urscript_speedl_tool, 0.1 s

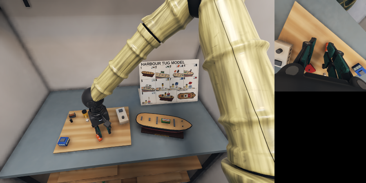R -175 578 369, 1 100 0, -89 1 -46, 34. Camera 660, 0 65 76, 100 0 0

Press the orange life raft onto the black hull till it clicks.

speedl(in_tool([-0.033, 0.096, 0.065, -0.05, -0.03, -0.60]), a=5)
rq_move(177)
